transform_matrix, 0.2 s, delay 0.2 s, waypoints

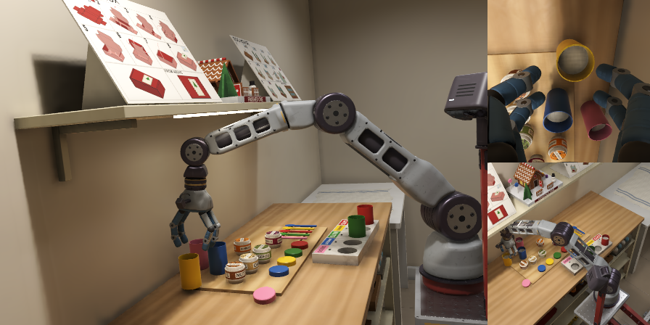R 964 254 131, 11 4 -99, 99 0 11, 64, tips 18 -40 147, 18 40 147, -18 40 146, -18 -40 146. Base. Camera 376 1289 467, 37 -92 -11, -93 -37 -9
matrix: -0.007 0.994 0.106 0.964 0.999 0.003 0.041 0.254 0.041 0.106 -0.994 0.131; gripper: 0.064; thumb: 0.018 -0.040 0.147; index: 0.018 0.040 0.147; middle: -0.018 0.040 0.146; ring: -0.018 -0.040 0.146
base: 0.000 0.000 0.000

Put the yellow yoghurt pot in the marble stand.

matrix: -0.001 0.994 0.109 0.978 0.999 -0.004 0.042 0.269 0.042 0.109 -0.993 0.127; thumb: 0.019 -0.040 0.147; index: 0.018 0.041 0.147
